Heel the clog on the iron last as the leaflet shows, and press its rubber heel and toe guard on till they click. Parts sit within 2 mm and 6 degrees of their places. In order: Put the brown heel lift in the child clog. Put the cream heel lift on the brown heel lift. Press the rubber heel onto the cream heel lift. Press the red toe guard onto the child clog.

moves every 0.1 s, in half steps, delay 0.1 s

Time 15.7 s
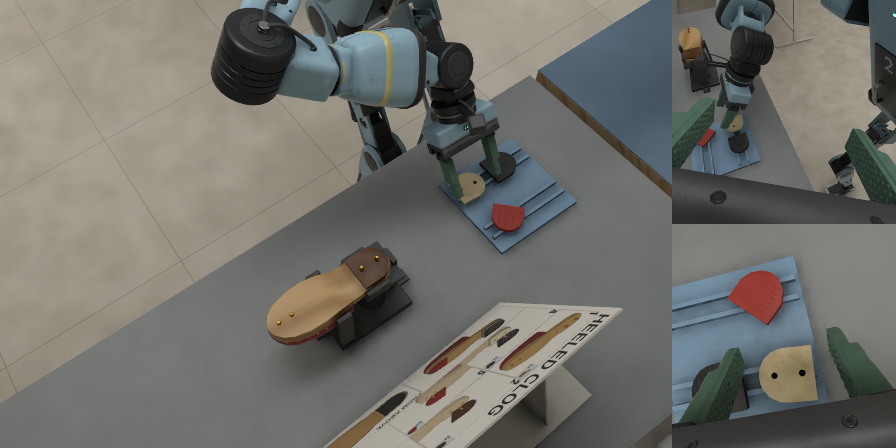C560 R545741404530585456417500444070e463661406 L590670460412543478489525596110e652702525

R502500504500464500500
R502498504502464500500
R500498504502464500500
R500500504500464500500
R500500506500464500500
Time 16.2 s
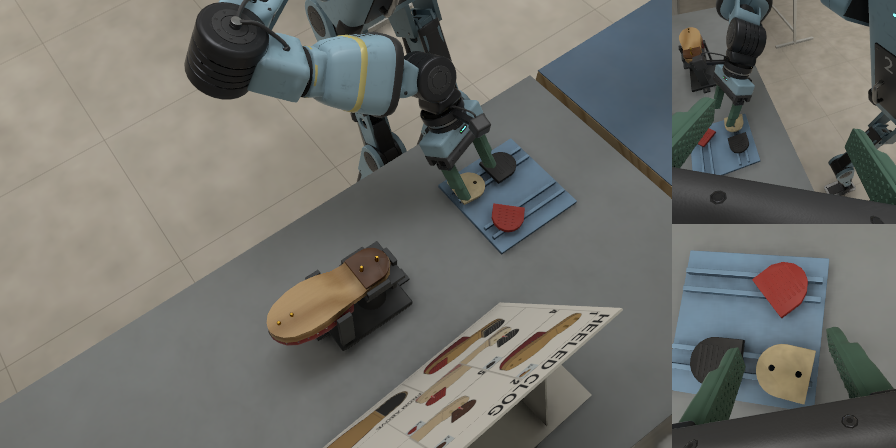C560 R546741405543585469441500419070e454660408 L590670460412543478489525596110e652702525

R500500506500464500500
R500500506500464500500
R500500506500462502500e492492506
R500498506500462502500
R498500508502462500500
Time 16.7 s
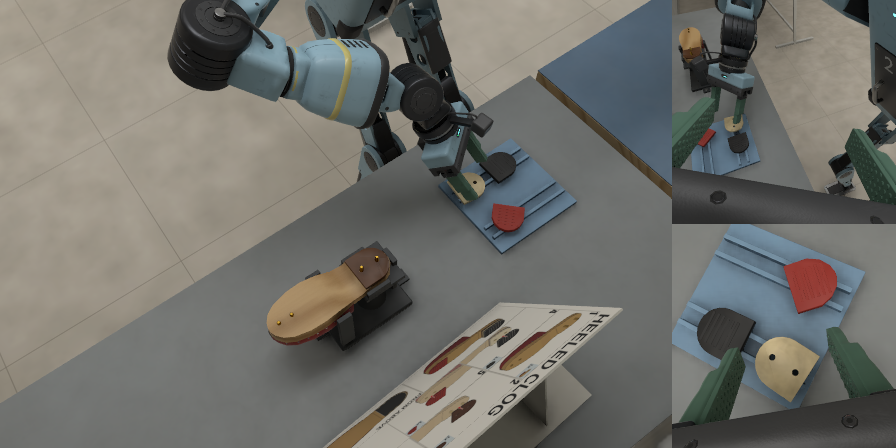C560 R546740406551585485472500404070e449658411 L590670460412543478489525596110e652702525

R498500508502462500500
R498500508500462500500
R498500508500462500500
R498498508500462500500
R496498508500464502500
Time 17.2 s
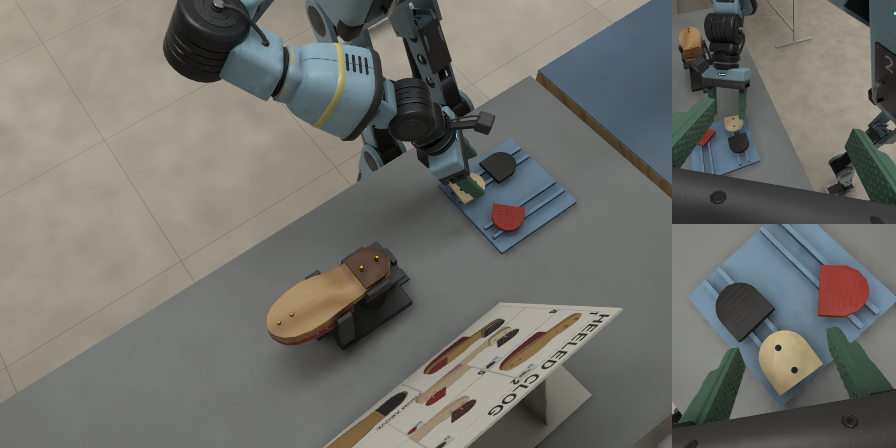C560 R545740408554584504507500400070e449655411 L590670460412543478489525596110e652702525

R496500508502464502500
R498500506502468500500
R496498504500472498500
R496498504500476498500
R498500504500482500500
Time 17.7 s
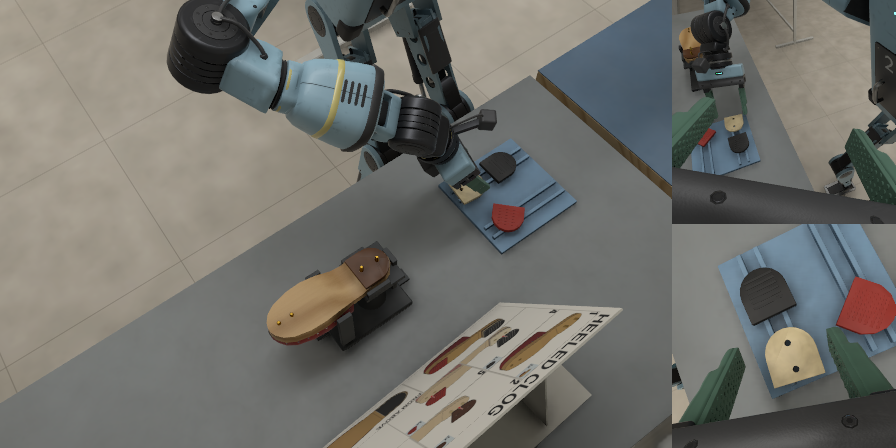C560 R544740410550584520537500407070e448660411 L590670460412543478489525596110e652702525

R500500502500488500500
R500500500500494500500
R498500500500498500500
hold
R500500500
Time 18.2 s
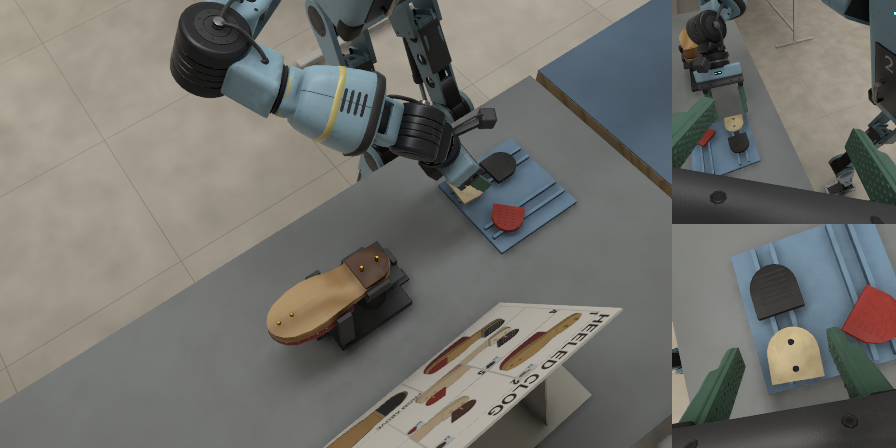C560 R544740410547584525547500412070e449661410 L590670460412543478489525596110e652702525

hold
hold
R500508498
R502518498
R502528496498502502500
R502534494e508514494
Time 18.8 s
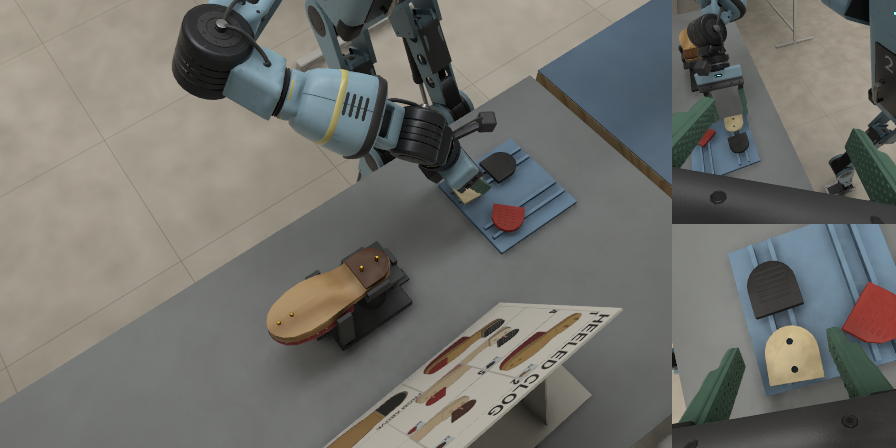C560 R544742410547585525547500411070e449662410 L590670460412543478489525596110e652702525

R500532496
R500528498500502500500
R500518500
R500512502
R500506500
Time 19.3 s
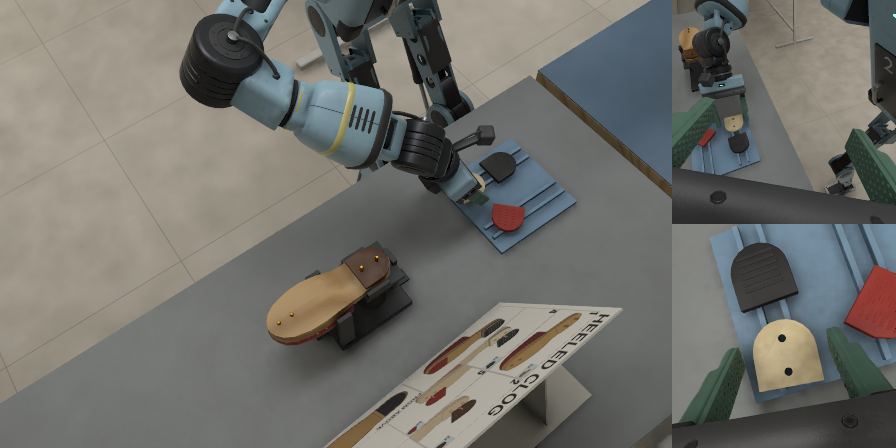C560 R544750409547585524545500411070e452665408 L590670460412543478489525596110e652702525

hold
hold
R500500500500500500471
hold
hold
